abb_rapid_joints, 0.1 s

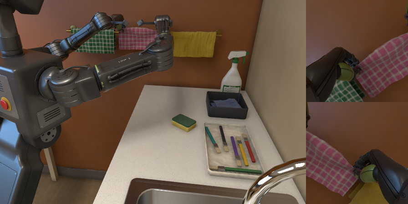R joints 105 38 -90 67 92 -25 6, 730 -170 1253, 58 31 -75, 67 34 66, 0, tips 16 46 123, 21 60 125, 4 61 125, -12 59 121, -28 59 109. L joints 84 2 -55 81 -3 -94 58, 658 20 1255, 65 18 -74, -71 -19 -67, 0, tips 16 -45 123, 21 -59 125, 4 -58 125, -13 -57 121, -28 -56 109. Torso joints 440. Base. Camera -395 -760 1483, 78 43 -46, 49 -87 0
T_ROB_R: MoveAbsJ [104.7,38.5,-89.9,67.3,91.9,-24.5,5.6], vmax, fine, tool0;
T_ROB_R: g_MoveTo 0.0;
T_ROB_R: Set_thumb [15.6,46.4,122.5];
T_ROB_R: Set_index [20.9,60.0,125.1];
T_ROB_R: Set_middle [3.8,60.7,124.6];
T_ROB_R: Set_ring [-12.5,58.9,120.6];
T_ROB_R: Set_little [-27.7,58.7,109.5];
T_ROB_L: MoveAbsJ [84.1,2.1,-55.4,80.8,-3.4,-94.2,57.8], vmax, fine, tool0;
T_ROB_L: g_MoveTo 0.0;
T_ROB_L: Set_thumb [15.7,-45.0,122.6];
T_ROB_L: Set_index [21.0,-59.2,125.3];
T_ROB_L: Set_middle [4.4,-58.2,124.9];
T_ROB_L: Set_ring [-12.5,-57.4,121.3];
T_ROB_L: Set_little [-27.7,-55.8,109.3];
Set_torso [440.0];
Set_base [0.0,0.0,0.0];

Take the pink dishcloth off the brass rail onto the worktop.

T_ROB_R: MoveAbsJ [105.0,38.7,-89.9,67.7,91.7,-24.7,6.0], vmax, fine, tool0;
T_ROB_R: g_MoveTo 0.2;
T_ROB_R: Set_thumb [16.7,54.2,119.5];
T_ROB_R: Set_index [20.8,51.9,123.1];
T_ROB_R: Set_middle [3.9,59.1,124.0];
T_ROB_R: Set_ring [-12.5,58.7,120.5];
T_ROB_R: Set_little [-27.7,57.7,109.4];
T_ROB_L: MoveAbsJ [84.2,1.9,-55.3,80.9,-3.4,-94.6,57.7], vmax, fine, tool0;
T_ROB_L: g_MoveTo 0.4;
T_ROB_L: Set_thumb [16.4,-53.2,119.3];
T_ROB_L: Set_index [20.6,-53.2,123.4];
T_ROB_L: Set_middle [4.5,-55.6,123.9];
T_ROB_L: Set_ring [-12.6,-56.7,121.3];
T_ROB_L: Set_little [-27.8,-55.7,109.3];
